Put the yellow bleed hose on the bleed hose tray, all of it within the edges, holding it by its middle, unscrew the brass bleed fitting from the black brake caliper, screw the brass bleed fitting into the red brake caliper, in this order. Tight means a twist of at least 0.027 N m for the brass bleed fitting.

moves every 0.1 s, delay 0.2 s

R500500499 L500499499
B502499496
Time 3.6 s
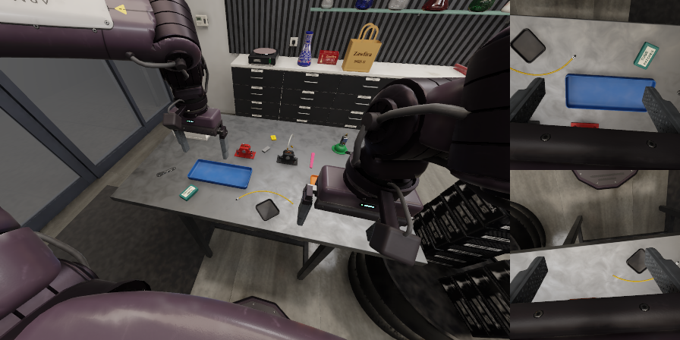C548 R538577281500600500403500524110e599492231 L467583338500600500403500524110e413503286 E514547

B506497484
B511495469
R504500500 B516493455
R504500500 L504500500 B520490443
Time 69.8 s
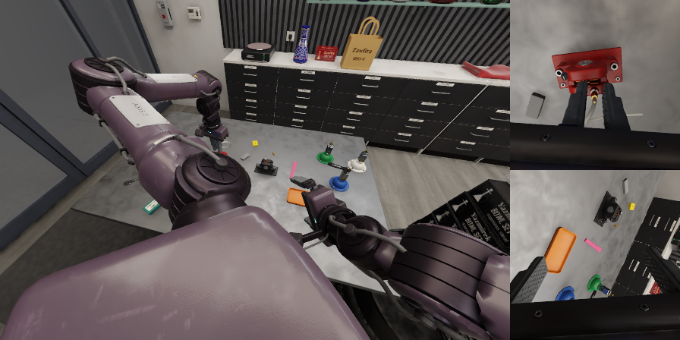C550 R533600308482564574464425556110e586514206 L460635394500600500410500543017e432539330 E568549

hold
L500499499
L500499498500500499483
hold
L499499499500500500500
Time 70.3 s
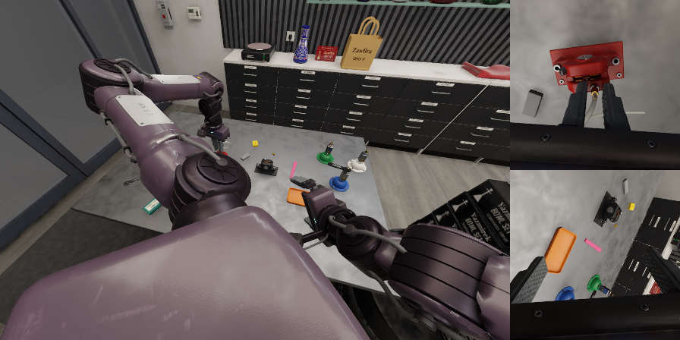C550 R533600308482564574464425556110e586514206 L460636395499600500410500543017e433539332 E568549

hold
hold
hold
hold
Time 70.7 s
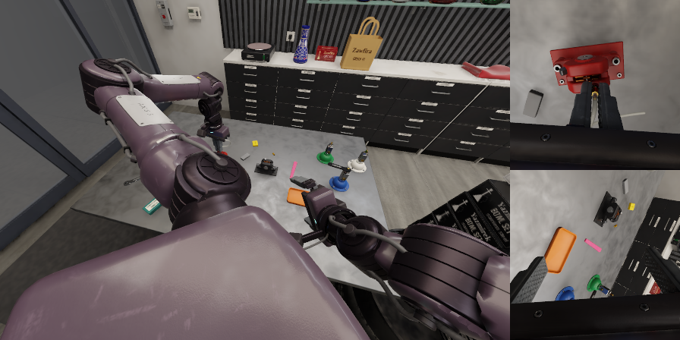C550 R533600308482564574464425556110e586514206 L460636395500600500410500543006e433539332 E568549

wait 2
L500499499500522500500
L500499499500544500500
L500499499500550500500
L500499499500551500500
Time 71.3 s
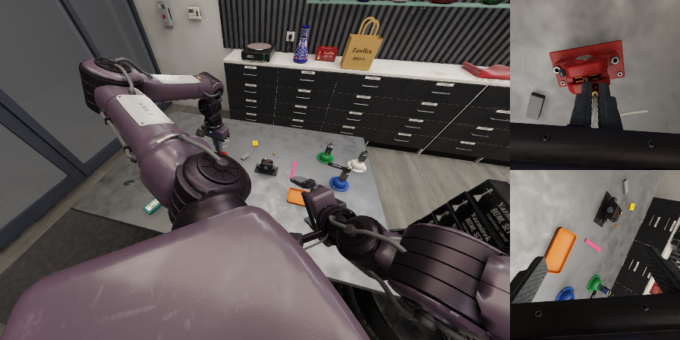C550 R533600308482564574464425556110e586514206 L460636395500600500422500563006e434537332 E568549

L500499498500551500500
L500499498500551500500
L500499498500551500500e506493503
L500499498500551500500
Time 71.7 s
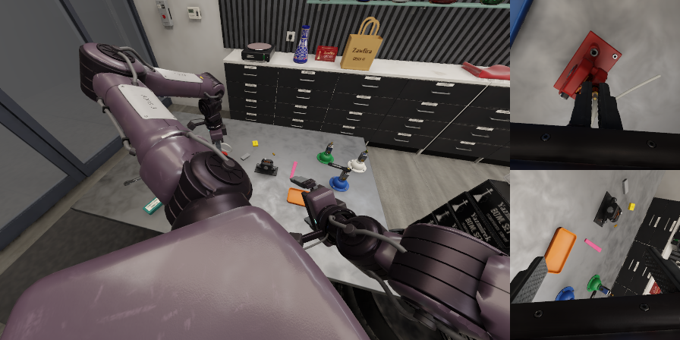C550 R533600308482564574464425556110e586514206 L460636395500600500480500598006e436533333 E568549

L500499498500552500500
L500499498500552500500
L500499497500551500500
L500499497500551500500
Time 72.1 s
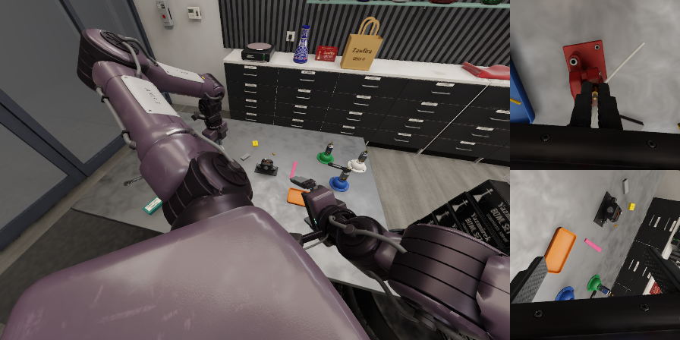C550 R533600308482564574464425556110e586514206 L460636395500600500564500577006e439527333 E568549

L500499497500552500500e509493504
L500499497500552500500
L500499497499551500500
L499499497499551500500
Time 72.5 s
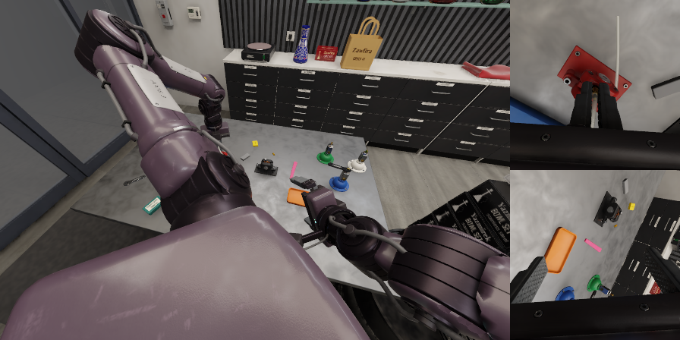C550 R533600308482564574464425556110e586514206 L460636395500600501600500509006e443523334 E568549

L499499497500551500500
L499499497500551500500
L499499497500551500500
L499499497500551500500
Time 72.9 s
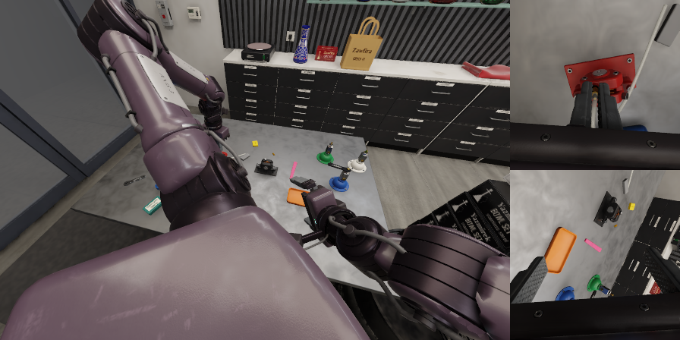C550 R533601308482564574464425556110e586514206 L460636395500600500576500435006e449518335 E568549

L499499498500551501500e514495505
L499499498500552501500
L499499498500551500500
L499499498500551500500
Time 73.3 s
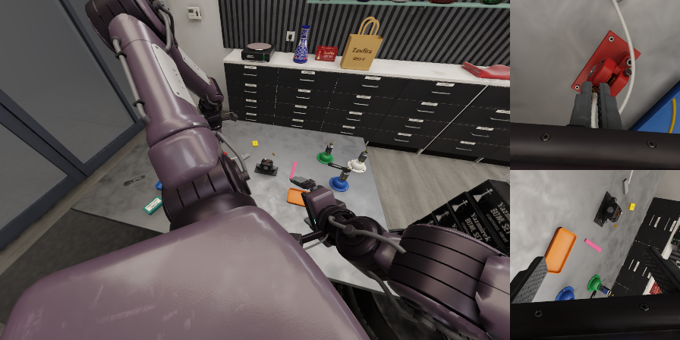C550 R533601308482564574464425556110e586514206 L461637395500600500517500402007e453515336 E568549

L499499498500551501500
L499499499500551501500
L499499499500549500500e530497508
L499499499500547500500e543499511
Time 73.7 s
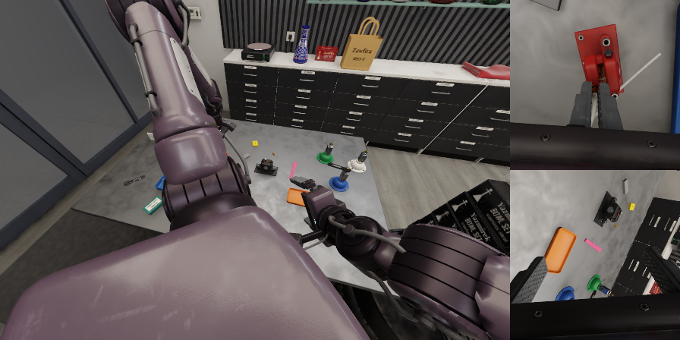C550 R533601308482564574464425556110e586514206 L460637395500600500434500425007e463511338 E568549

L499499499500540501500e552504513
L499499500500531501500e555513514
L499499500500527500500e555523515
L499499500501525500500e551531514
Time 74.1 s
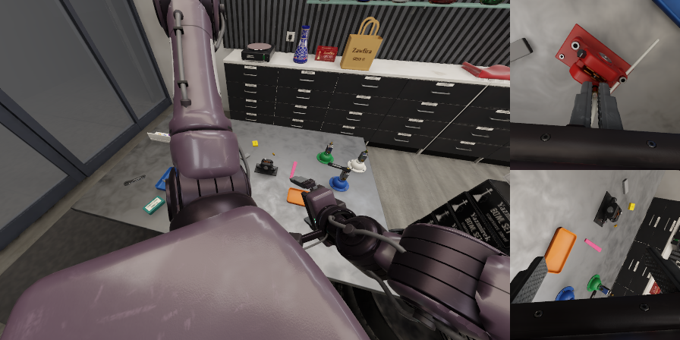C550 R533600308482564574464425556110e586514206 L460636395500600500402500481007e484512343 E568549

L500499499500516500500e533524509
hold
hold
hold
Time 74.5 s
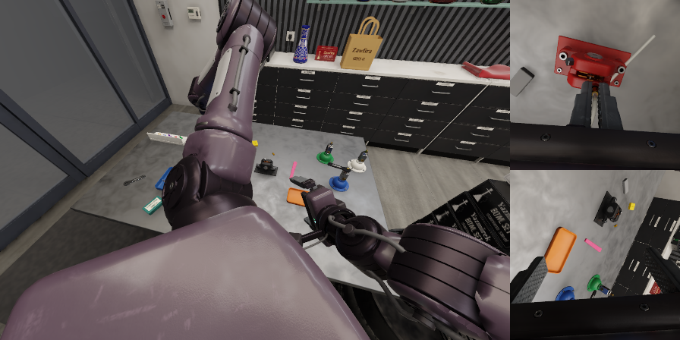C550 R533600308482564574464425556110e585514206 L460636395500600500400500510007e498520347 E568549

L500499499500500500510
hold
hold
hold
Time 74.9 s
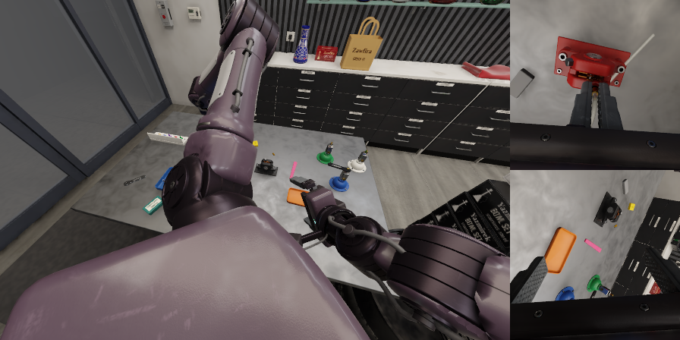C550 R533600308482564574464425556110e586514206 L460637395500600499401500510007e499521347 E568549

hold
hold
L499499498501499500500
L498498491501497500500
L498497484500494500500
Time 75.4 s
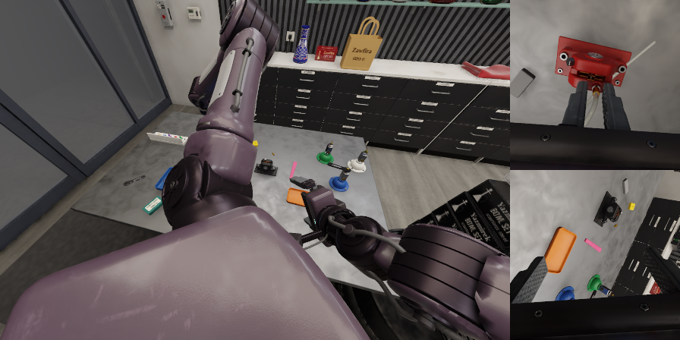C550 R533600308482564574464425556110e585514206 L460637395500600499401500510017e499521347 E568549

L497498481500489500500
L495499482500483500500
L495499488500469500500
L498499495500454500500
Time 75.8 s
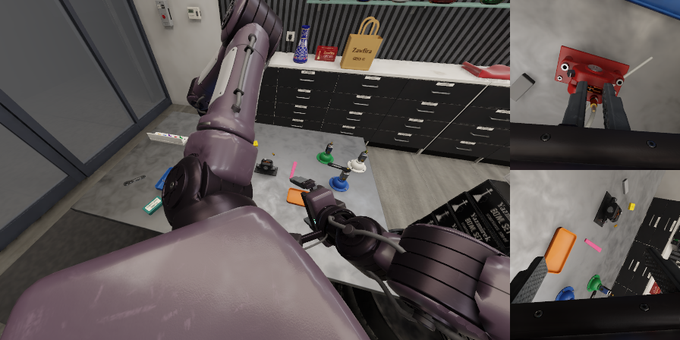C550 R533601308482564574464425556110e585514206 L460636390500600500400500500017e500518345 E568549

L499499498500448500500
L500499499500447500500
L500499498500447500500
L500499498500447500500
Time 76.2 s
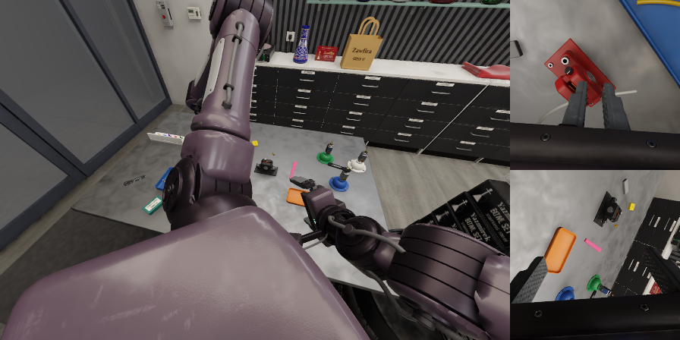C550 R533600308482564574464425556110e585514206 L459636387500600500419500442017e495513343 E568549

L499499499500447500500e483495497
L499499499500447500500
L500499499501448500500
L500499498501447500500
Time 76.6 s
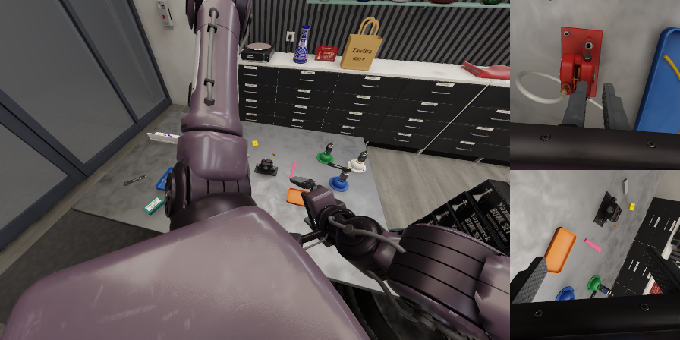C550 R533600308482564574464425556110e585514206 L459636387500600500497500400017e484508341 E568549

L499499498500447500500
L499499499500448500500
L500499500500447500500
L500499499500447500500
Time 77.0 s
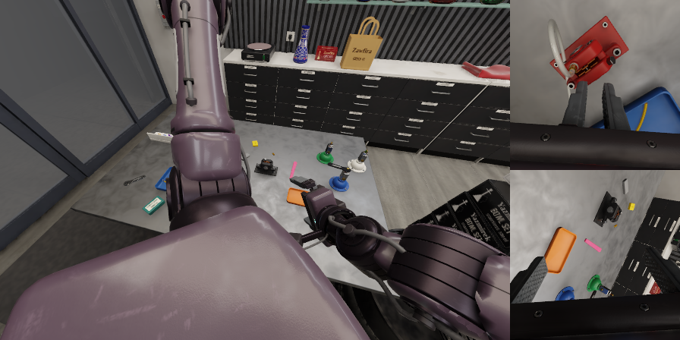C550 R533600308482564574464425556110e585514206 L459636387500600500563500423017e477506339 E568549

L499499499500448500500
L499499498500447500500e484503497
L499499498500447500500
L499499499500447501500
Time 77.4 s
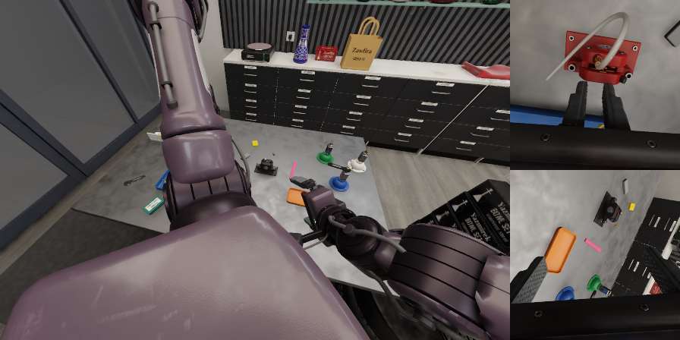C550 R533600308482564574464425556110e586514206 L459636387500600500600500503017e466506336 E568549

L500499499500447501500
L500499499500447500500
L499499498500447500500
L499499498500448500500
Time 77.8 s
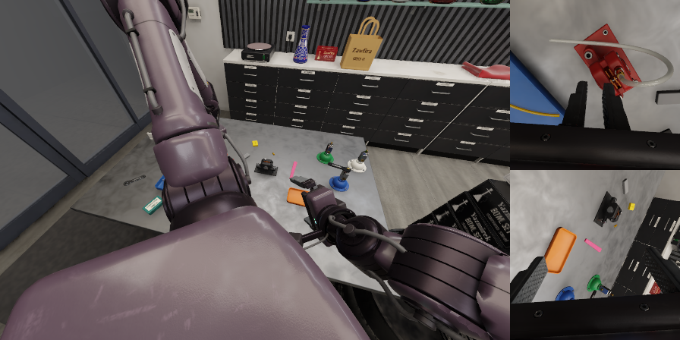C550 R533600308482564574464425556110e586514206 L459636387500600500573500568017e460507334 E568549

L500499499500448500500
L500499499500447500500
L499499499500447500500
L499499499500447500500e488510499
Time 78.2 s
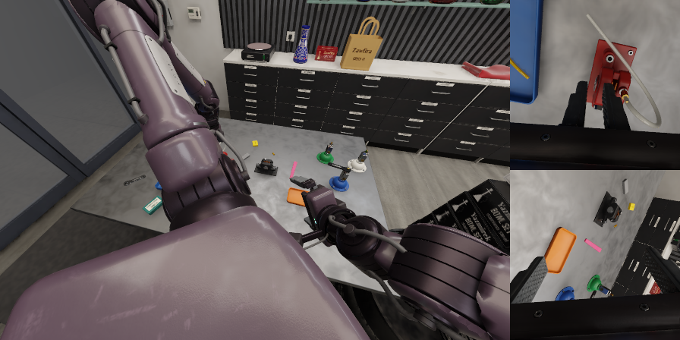C550 R533600308482564574464425556110e586514206 L459636387500600500491500600017e449512332 E568549

L499499499500447500500
L500499500500449500500
L501500506500461500500
L501500514500475500500
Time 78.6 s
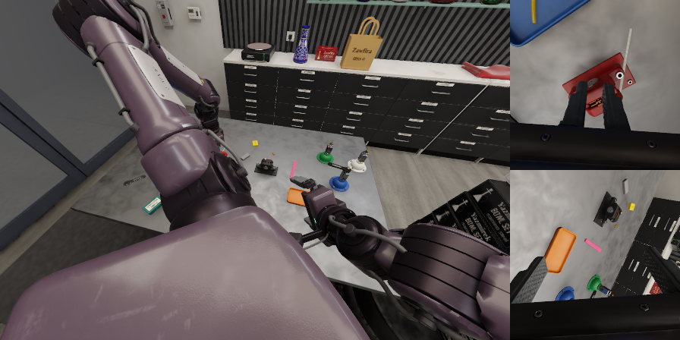C550 R533600308482564574464425556110e586514206 L459636387500600500421500561017e443516330 E568549

L503500517500485500500
L504499515500491500500
L502499508500496500500
L501499502500499500500
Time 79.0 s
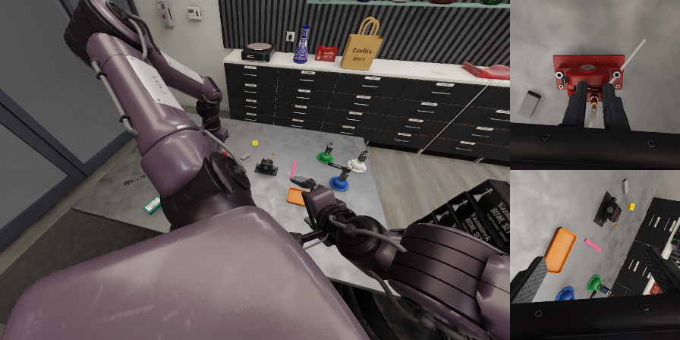C550 R533600308482564574464425556110e586514206 L460636394500600500404500529017e444521334 E568549

hold
L499499498500500500483
hold
hold
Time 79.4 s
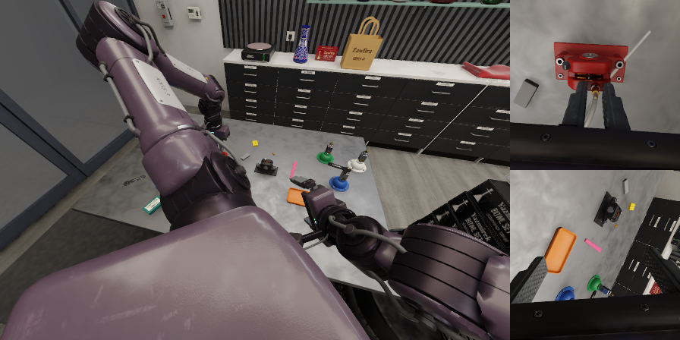C550 R533600308482564574464425556110e586514206 L460636395500600500404500527017e444522334 E568549

hold
L500499499501503500500
L500499499501520500500
L500499499500541500500
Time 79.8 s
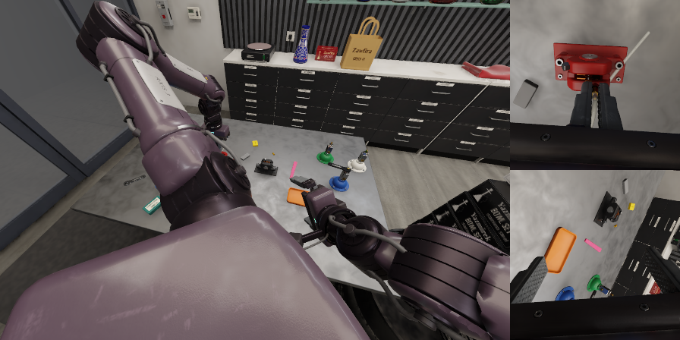C550 R533600308482564574464425556110e586514206 L460636395500600499404500527006e444522334 E568549

L500499499500551500500
L500499499500552500500
L500499499500552500500
L500499499500553500500
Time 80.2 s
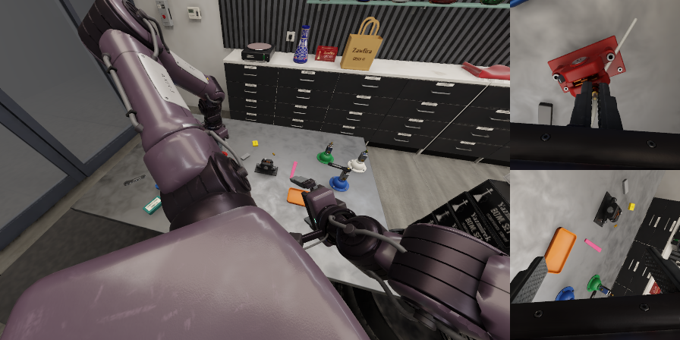C550 R533600308482564574464425556110e586514206 L460636395500600500437500578006e449518335 E568549

L500499498500552500500e519491505
L500499498500552500500
L500499498500553500500
L500499498500553500500
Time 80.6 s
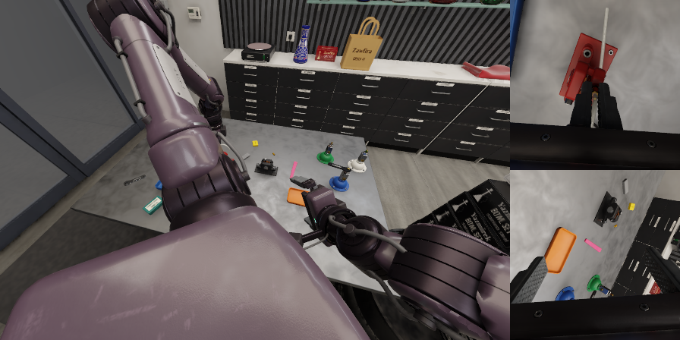C550 R533600308482564574464425556110e586514206 L460636395500600500513500599006e457513337 E568549

L500499498500552500500
L500499498500552500500
L500499498500552500500
L500499497500552500500
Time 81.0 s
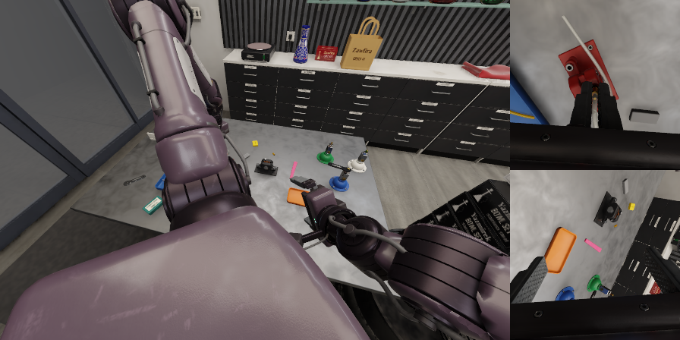C550 R533600308482564574464425556110e586514206 L460636395500600500581500559006e464511338 E568549

L500499497500552500500e522499506
L500499497500552500500
L500499497500552500500
L500499497500553500500
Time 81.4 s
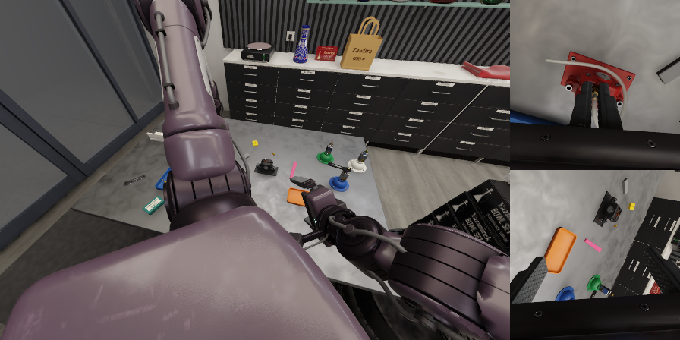C550 R533600308482564574464425556110e586514206 L460637395500600500598500482006e473510340 E568549

L499499497500552500500
L499499498500552500500
L499499498500552500500
L499499498500552500500
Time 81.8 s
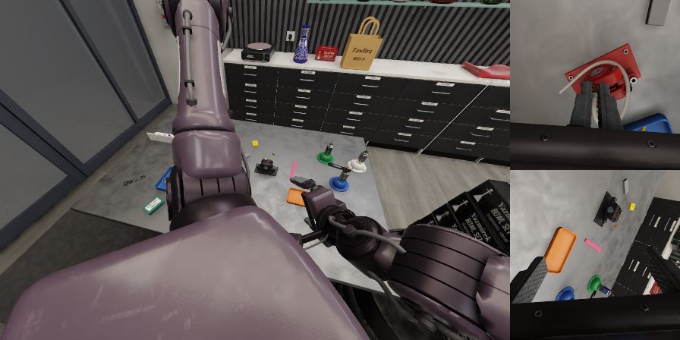C550 R533600308482564574464425556110e586514206 L460637395500600501555500417006e481511342 E568549

L499499498500552501500e522511507
L499499498500552501500
L499499498500552500500
L499499498500552500500
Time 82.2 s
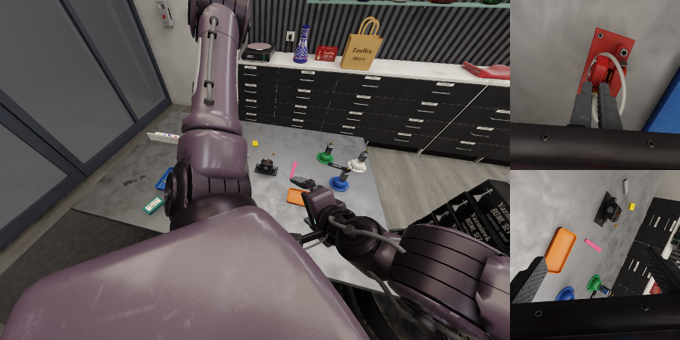C550 R533600308482564574464425556110e586514206 L460637395500600500488500401006e488513344 E568549

L499499499500548500500
L499499499500543500500
L499499499500539500500
L500499499500536501500
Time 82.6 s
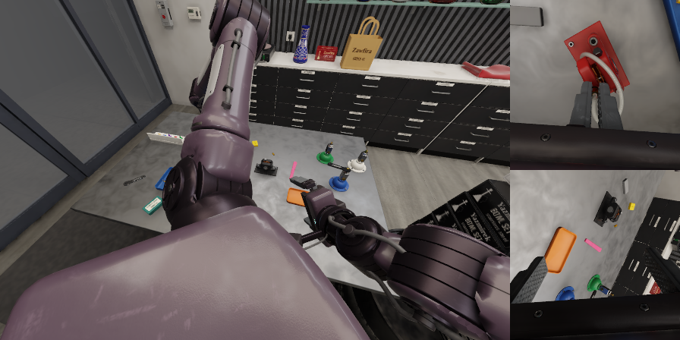C550 R533600308482564574464425556110e585514206 L460637395501600500417500444007e496519346 E568549

L500499499500531501500
L500499499500527500500
L500499499500517499500
L500499499500506500500
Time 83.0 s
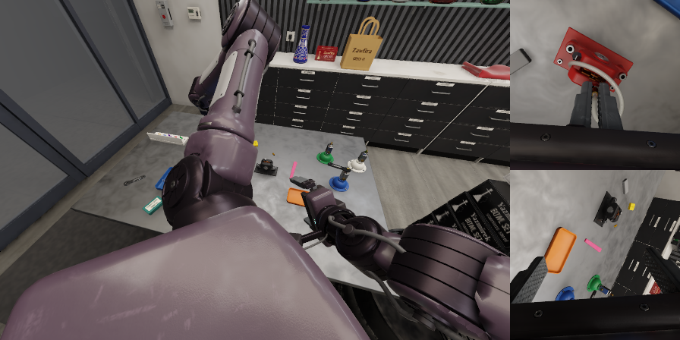C550 R533600308482564574464425556110e585514206 L460637395500600500401500488007e500521347 E568549

hold
hold
hold
hold
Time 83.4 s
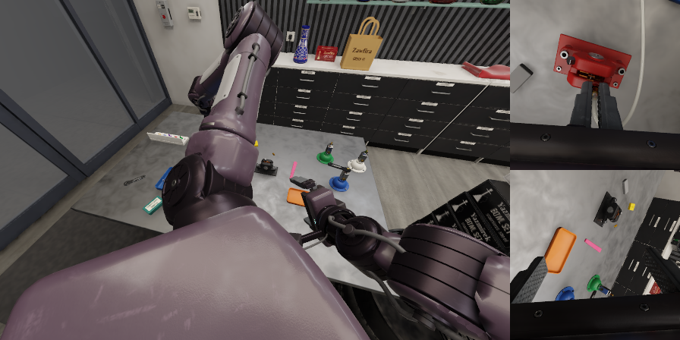C550 R533600308482564574464425556110e585514206 L460637395500600499400500503006e501523347 E568549

hold
hold
hold
L500499499500500500514
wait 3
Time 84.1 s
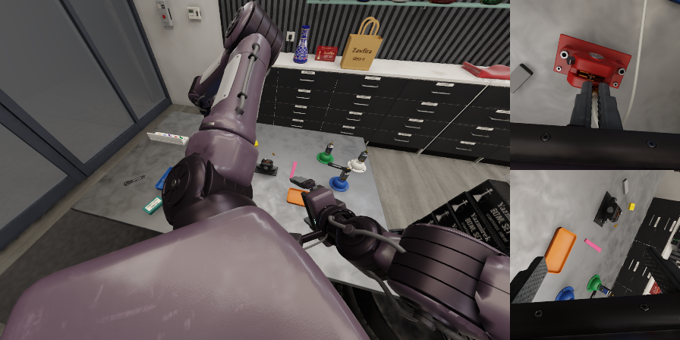C550 R533600308482564574464425556110e586514206 L460637395500600499400500503006e501523347 E568549

hold
hold
L499498494e503502500
L499496485e509499497
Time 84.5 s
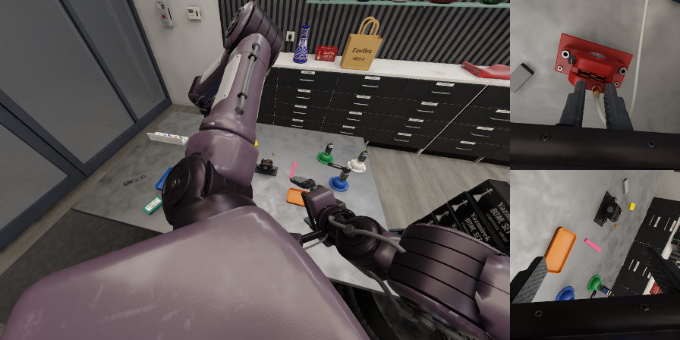C550 R533600308482564574464425556110e585514206 L460637395500600499400500503020e501523347 E568549

L499489478501498500509
L498475477501493500500
L499468481500491499520
L499474488499492499500
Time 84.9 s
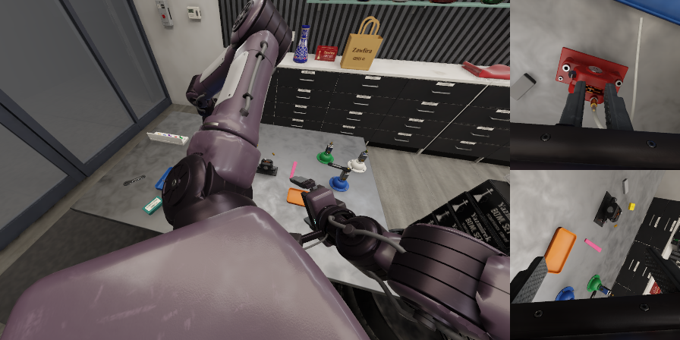C550 R533600308482564574464425556110e585514206 L460633388500600500400500500020e505521345 E568549

L498482495499494500500
L499485498500495500500
L499485498500495500500e505497496
L498484498500495500500e520519504
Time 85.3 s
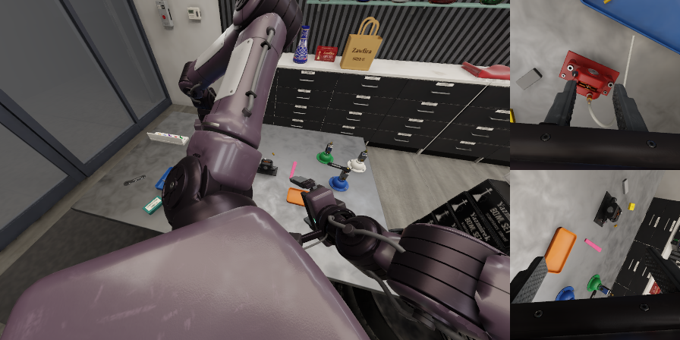C550 R533600308482564574464425556110e585514207 L460622385500600500401500488040e507512340 E568549

L499483497500495500505e533545512
L501482497500494500500e529549512
L501485497500495499500e514530507
L499492497500497499500e502512504
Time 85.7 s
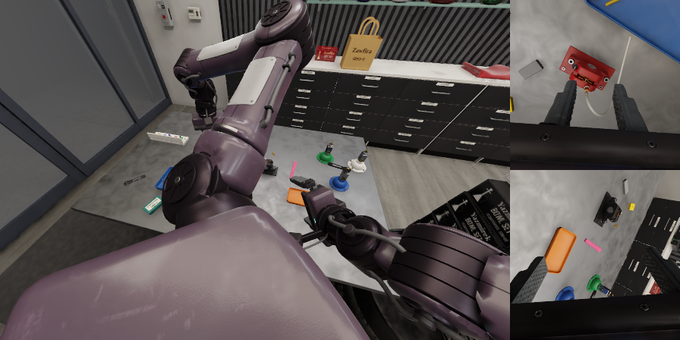C550 R533600308482564574464425556110e585514206 L460615384499600500402499481040e515521342 E568549

Le499502501
hold
L500499499
hold
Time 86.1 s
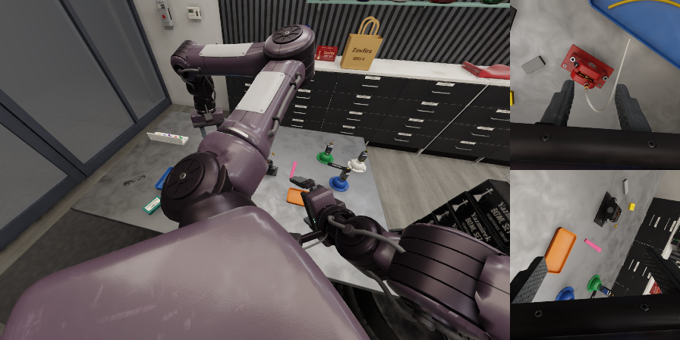C550 R532600308482564574464425556110e585514206 L460613384500600500403500477045e519529343 E568549

hold
hold
hold
hold
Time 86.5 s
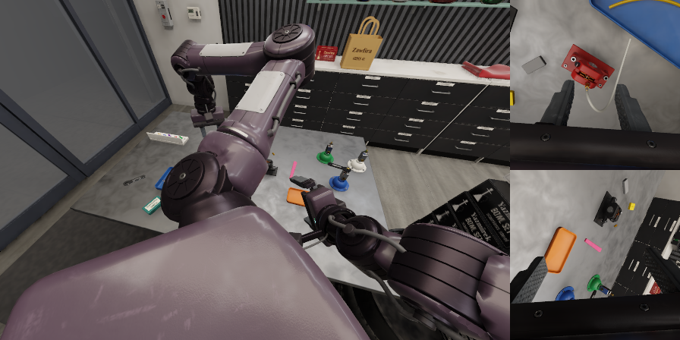C550 R533600308482564574464425556110e585514206 L460613384500600500403500477045e519529343 E568549

hold
hold
hold
hold
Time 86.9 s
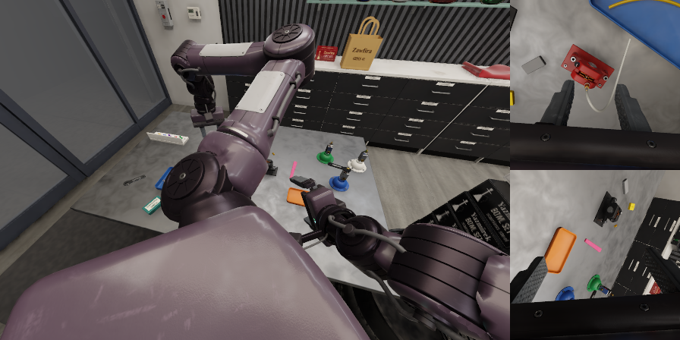C550 R533600308482564574464425556110e585514206 L460613384500600500403500477045e519529343 E568549

hold
hold
hold
hold
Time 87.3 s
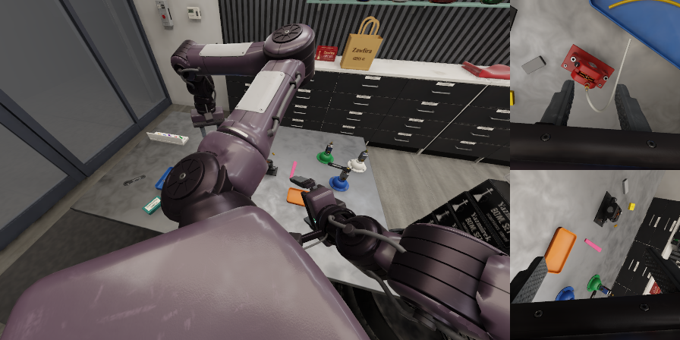C550 R533600308482564574464425556110e585514206 L460613384500600500403500477045e519529343 E568549

done
